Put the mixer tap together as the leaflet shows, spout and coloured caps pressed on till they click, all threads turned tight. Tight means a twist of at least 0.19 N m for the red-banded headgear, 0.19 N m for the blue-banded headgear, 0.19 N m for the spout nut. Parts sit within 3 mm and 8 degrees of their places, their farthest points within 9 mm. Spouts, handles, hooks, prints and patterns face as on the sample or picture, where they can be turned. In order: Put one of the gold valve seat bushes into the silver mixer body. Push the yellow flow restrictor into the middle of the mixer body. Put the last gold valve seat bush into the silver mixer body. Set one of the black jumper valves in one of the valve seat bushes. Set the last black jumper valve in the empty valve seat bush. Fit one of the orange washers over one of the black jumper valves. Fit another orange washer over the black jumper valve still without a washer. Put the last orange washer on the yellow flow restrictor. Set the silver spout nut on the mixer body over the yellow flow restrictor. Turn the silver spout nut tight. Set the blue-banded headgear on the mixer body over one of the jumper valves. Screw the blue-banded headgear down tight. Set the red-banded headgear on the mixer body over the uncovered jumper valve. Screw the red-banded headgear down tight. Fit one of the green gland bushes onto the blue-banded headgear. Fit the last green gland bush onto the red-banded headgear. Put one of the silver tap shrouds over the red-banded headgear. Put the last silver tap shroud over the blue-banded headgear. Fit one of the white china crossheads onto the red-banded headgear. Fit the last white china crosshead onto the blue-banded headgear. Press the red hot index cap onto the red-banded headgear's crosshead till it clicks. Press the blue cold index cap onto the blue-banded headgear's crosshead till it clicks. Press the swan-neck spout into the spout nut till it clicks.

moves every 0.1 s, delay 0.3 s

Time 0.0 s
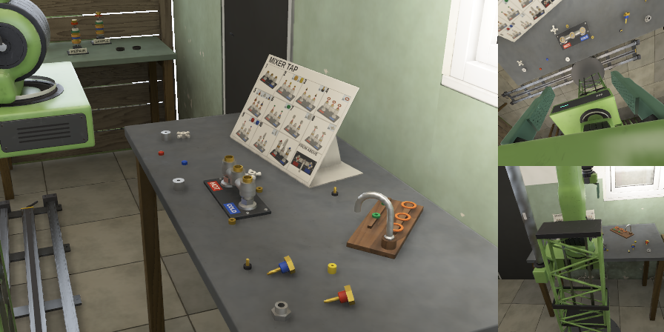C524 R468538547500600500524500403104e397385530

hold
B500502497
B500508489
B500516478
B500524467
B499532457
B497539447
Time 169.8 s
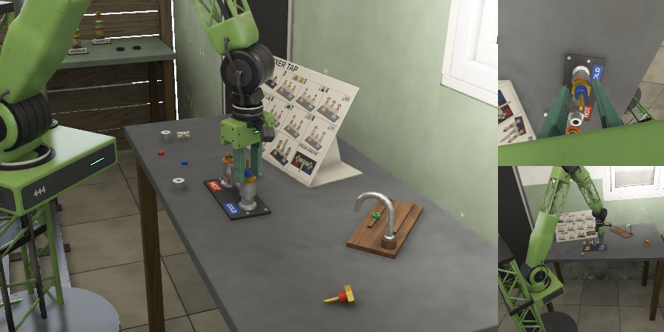C524 R496639544500600500434500425037e442476565

R500500500500459500500
R500500500500459500500
R500500500500459500500
R500500500499458500500
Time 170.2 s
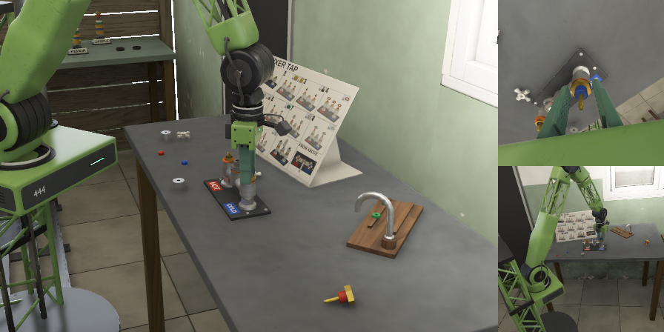C524 R496639544500600500490500401037e442476565

R500500500499458500500
R500500500500459500500
R500500500500459500500
R500500500500458500500
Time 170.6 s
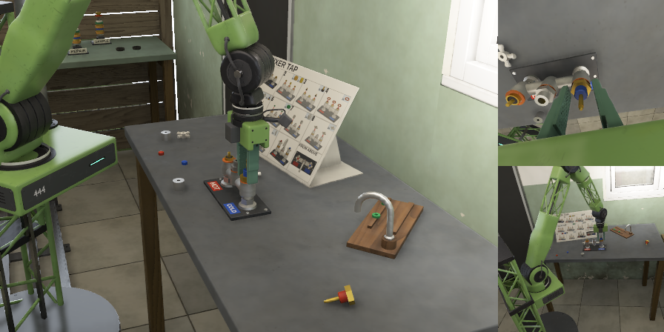C524 R496639544500600500549500413037e442476565

R500500500500458500500
R500500500500459500500
R500500500500459500500
R500500500500461500500
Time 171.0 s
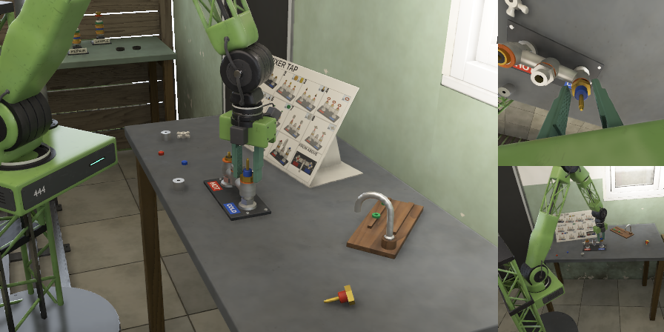C524 R496639544500600500590500457037e442476566

R500500500500466500500
R500500500500476500500
R500500500500489500500
R500500500500497500500
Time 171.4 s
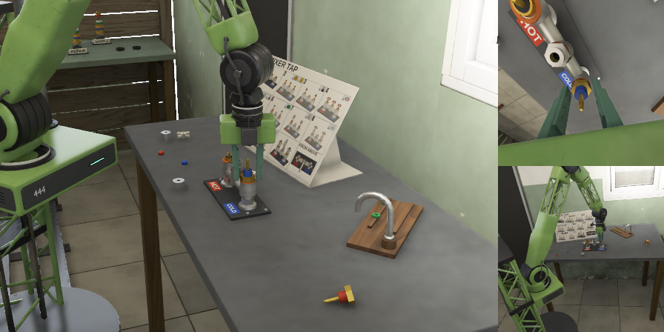C524 R496639544500600500599500516037e441476565

R500500500
R500500500500500500483
hold
hold
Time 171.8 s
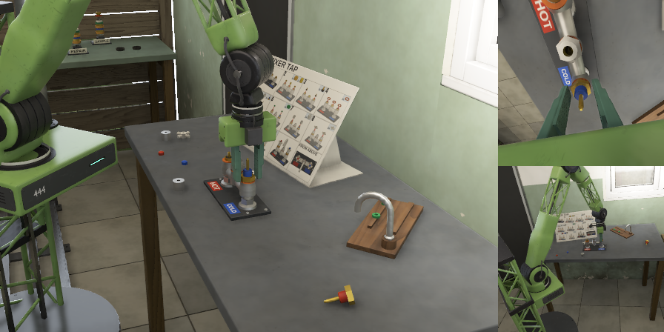C524 R496639544500600500593500537037e441476565

hold
hold
hold
R500500500500507500500
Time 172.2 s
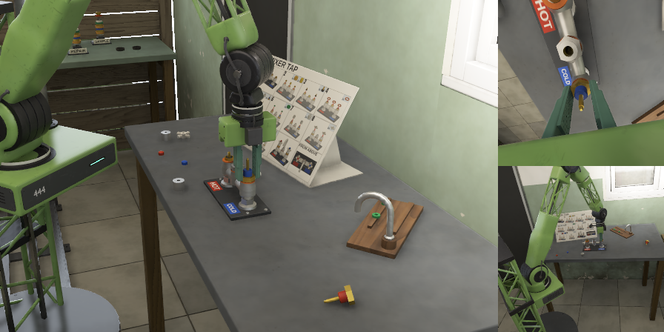C524 R496639544500600500593500537028e442476565

R500500500500519500500
R500500500500529500500
R500500500500536500500
R500500500500540500500
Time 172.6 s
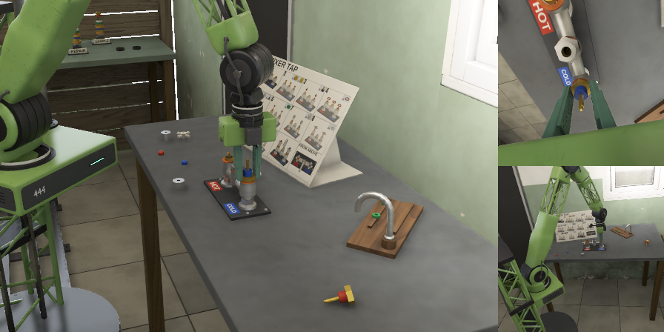C524 R496639544500600500595500530028e442476565

R500500500500542500500
R500500500500542500500
R500500500500541500500
R500500500500541500500
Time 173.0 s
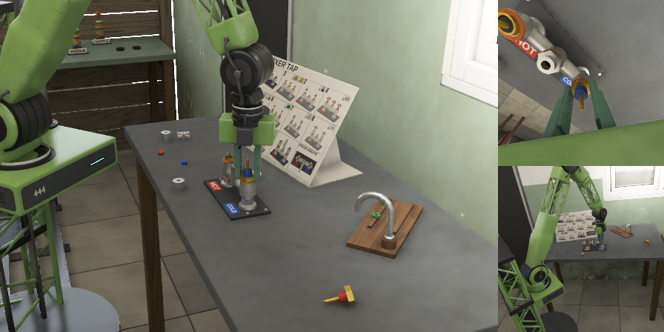C524 R496639544500600500597500477028e442476565

R500500500500542500500
R500500500500542500500
R500500500500541500500
R500500500500541500500
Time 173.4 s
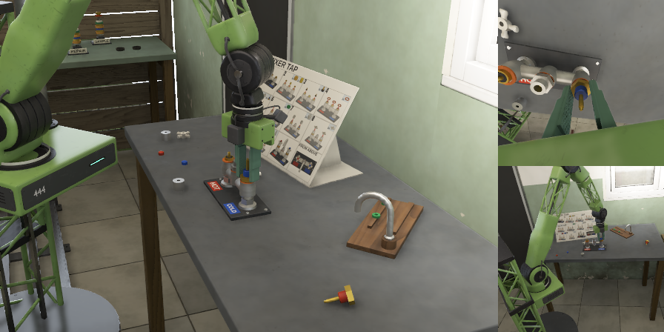C524 R496639544500600500566500425028e442476565

R500500500500541500500
R500500500500542500500
R500500500500542500500
R500500500500541500500
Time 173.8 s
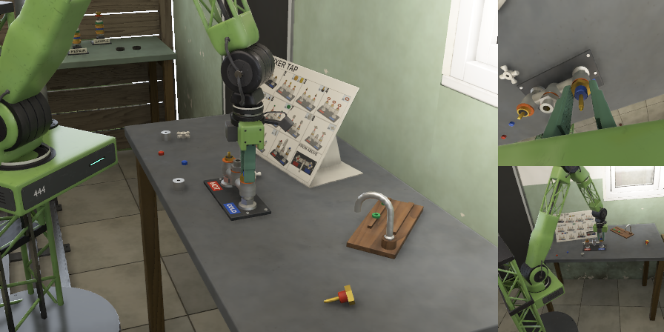C524 R496639544500600500510500401028e442476565

R500500500500541500500
R500500500500542500500
R500500500500542500500
R500500500500541500500
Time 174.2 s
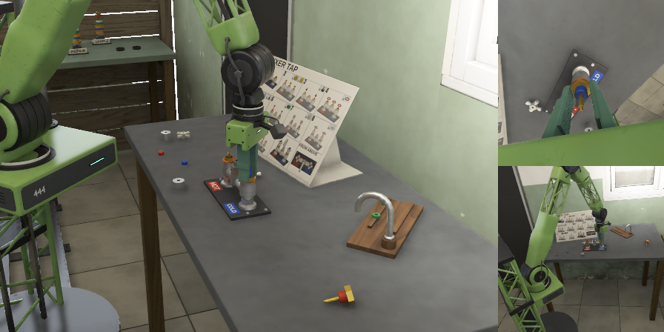C524 R496639544500600500451500413028e442476565

R500500500500541500500
R500500500500542500500
R500500500500542500500
R500500500500541500500
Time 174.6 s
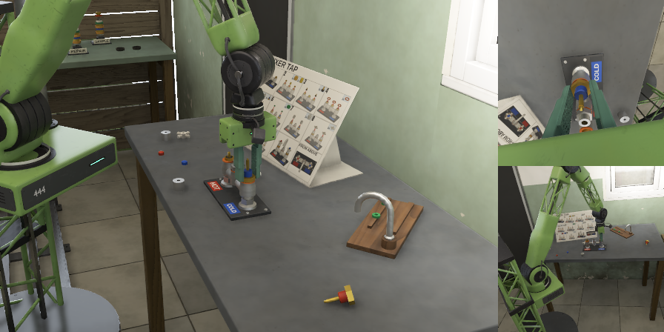C524 R496639544500600500413500450028e442476565

R500500500500541500500
R500500500500542500500
R500500500500543500500
R500501500500544500500
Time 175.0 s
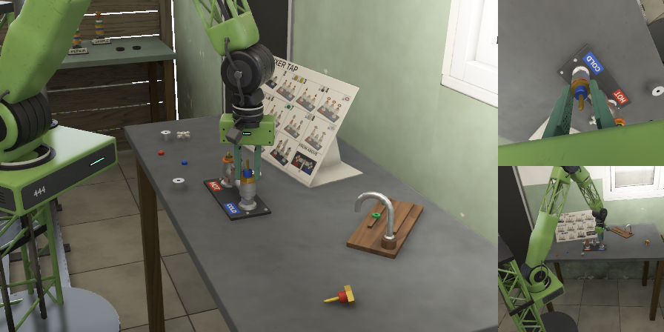C524 R496639544500600500401500516028e442476565

R500501500500544500500
R500501500500543500500
R500500500500543500500
R500500500500543500500
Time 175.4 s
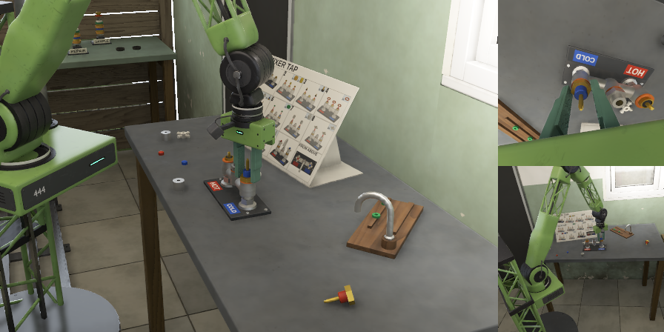C524 R496639544500600500429500570033e442476565

R500500500500540500500
R500500500500535500500
R500500500500527500500
R500500500500515500500
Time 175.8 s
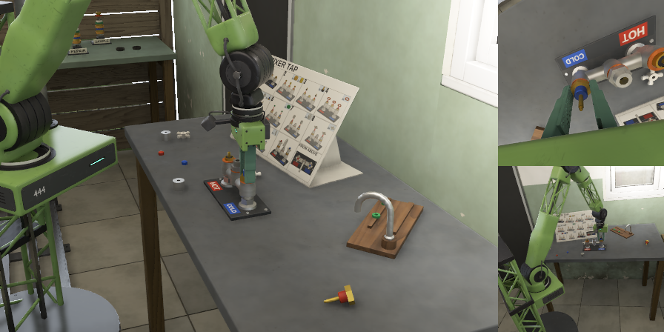C524 R496639544501600500483500599030e442476565

hold
hold
R500500500500501500510
R500500500500501500506
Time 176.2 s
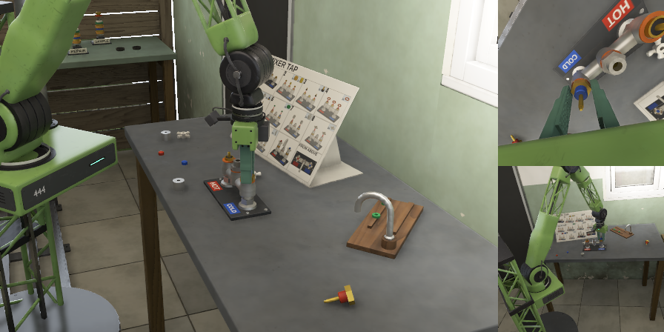C524 R496639544501600500514500599032e442476565

hold
hold
hold
hold
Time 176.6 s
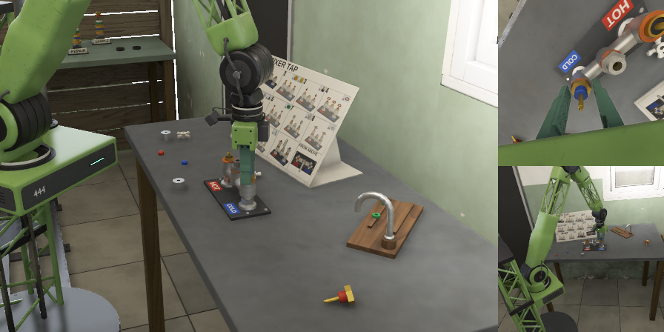C524 R496639544501600500514500599038e442476565

R500500500500489500500
R500500500500477500500
R500500500500467500500
R500500500500461500500
R500500500500459501500
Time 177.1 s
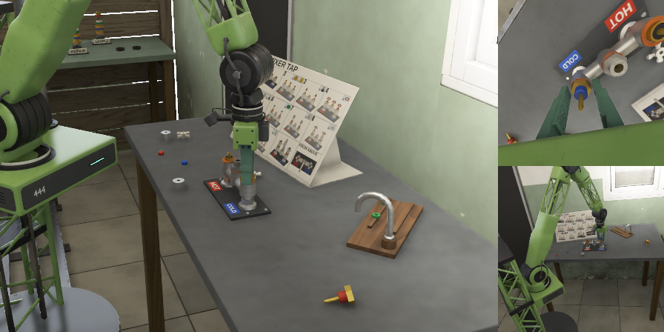C524 R496639544501600500504500600038e442476565

R500500500500459501500
R500501500500459500500
R500500500500458500500
R500500500500459500500
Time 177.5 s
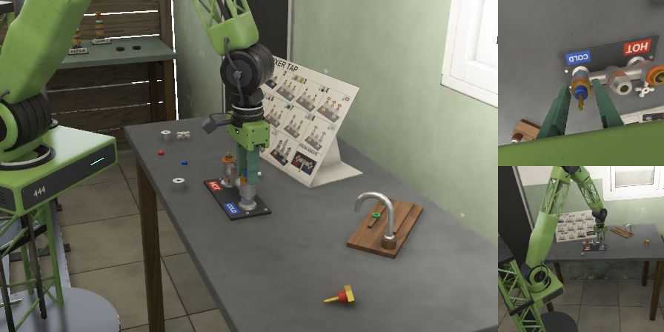C524 R496639544500600500449500586038e442476565

R500500500500463500500
R499500500500470500500
R500495500500481500500
R500489500
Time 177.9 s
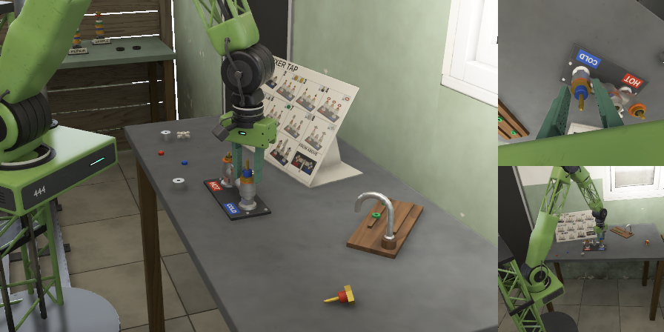C524 R496639544500600500409500542038e442476565

R500481500
R501475499500500500507
R502478495500497500500
R505488489499494499500
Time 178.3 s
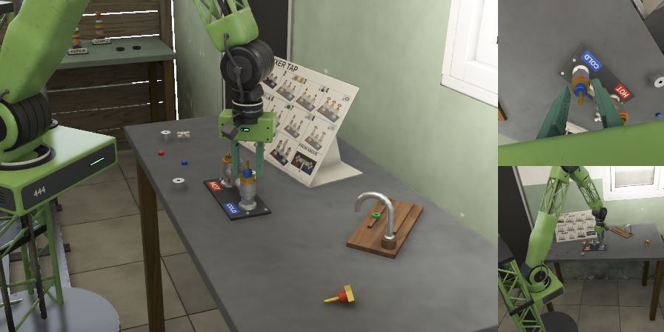C524 R496636544500600500402500520038e440475566

R508498481497490498500
R510503475496486497500
R512506472496483496500
R513507470495482496500
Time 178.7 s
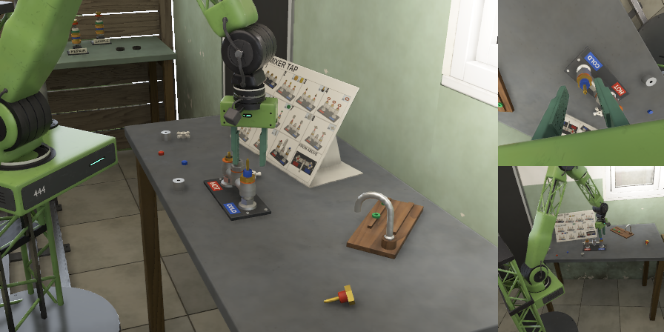C524 R498629541501600499401501514045e435471567

R513507469495482496500
R514507469495482496500
R514506469495483496500
R513506470495483496500
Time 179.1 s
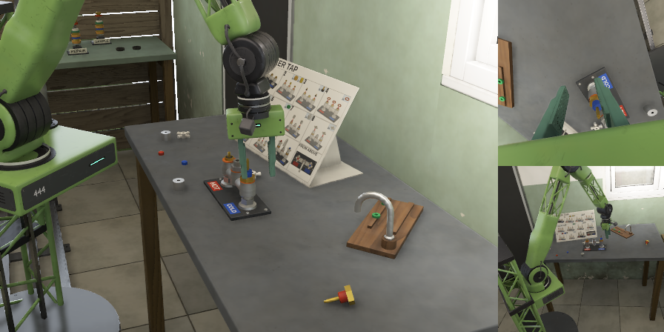C524 R503631529507600493401506489045e437474562

R513507469495482496500
R514506469495482495500
R514506470495482495500
R513506471495482496500
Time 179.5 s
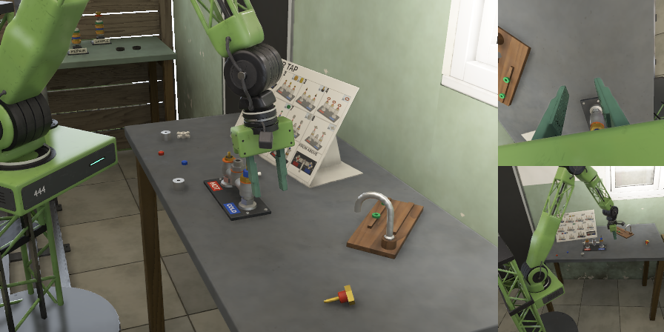C524 R509634516515598490408510463045e439477555

R513507471495483496500
R513506472495484496500
R512505474496484496500
R512505476496485497500
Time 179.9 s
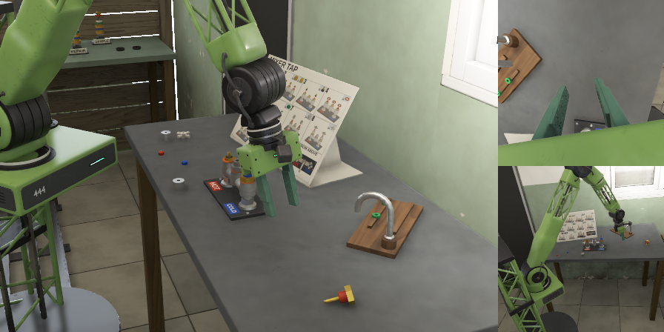C524 R515637503524596488422512439045e441481547

R511504476496486497500
R511505476496485496500
R511506476496485496500
R512505475495484496500
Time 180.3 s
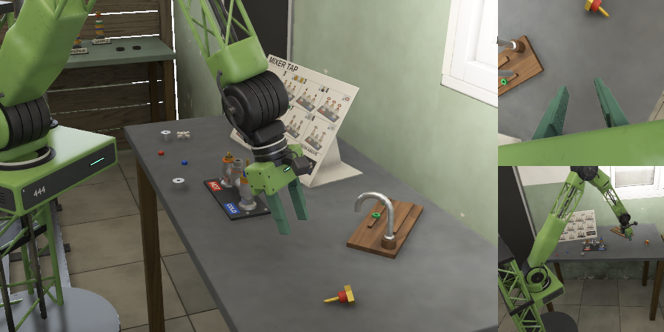C524 R520639492531594489438511422045e443486539

R512505474495484496500
R512505473496483496500
R513505472496482496500
R514506472495482496500
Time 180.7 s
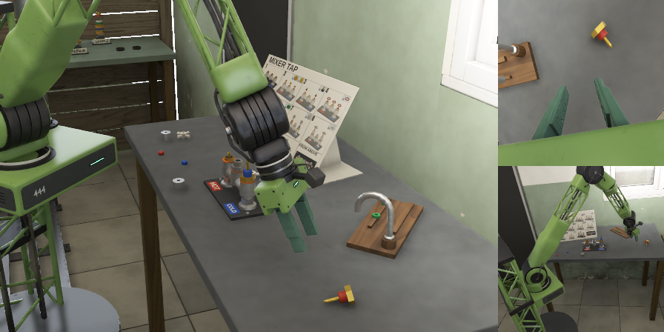C524 R525641481539592491458509410045e444491531

R513506473495483496500
R511505476495485497500
R509504479496487497500
R507503485497490497500
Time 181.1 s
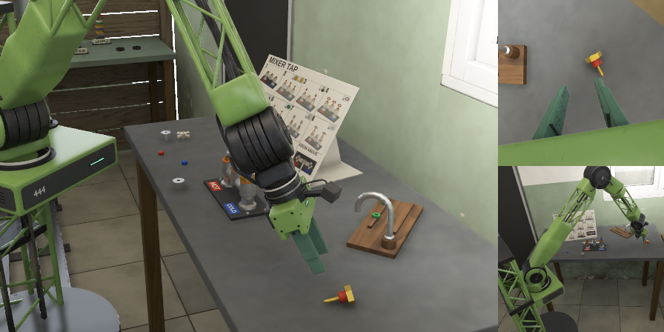C524 R530644470545589496482505402045e446497521

R505503489498493498500
R503501493499496499500
R502500496499498499500
hold
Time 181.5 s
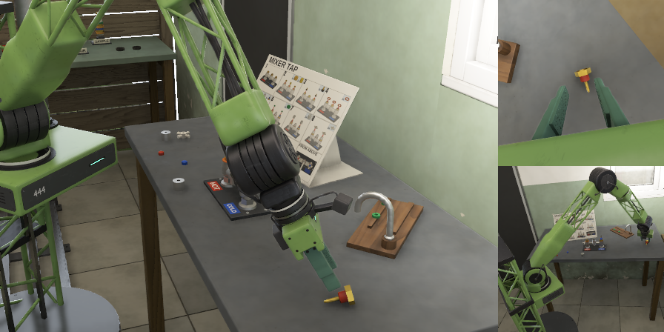C524 R534646462549587500500500400045e447503514

R501500500500499500500
hold
hold
hold
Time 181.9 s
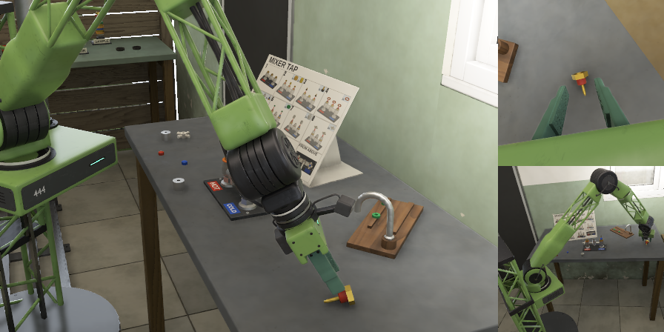C524 R535646460550587501503499400045e447504512

hold
R503505500
R506510500
R508515500
R508514500
R508513500
